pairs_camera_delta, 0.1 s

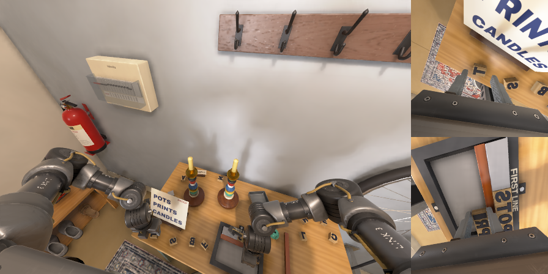R 176 509 618, -1 76 65, 35 -61 71, 33. L -250 448 658, 1 76 65, 100 3 -4, 52. Base. Camera 822, 0 -76 -65

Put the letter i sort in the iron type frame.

R: position x=+1 y=+1 z=+2 rotation rx=+0.0 ry=+0.1 rz=+0.0 grip=-33 | L: position x=+0 y=+0 z=+0 | base forward=+0 left=+0 turn_left=+0.0
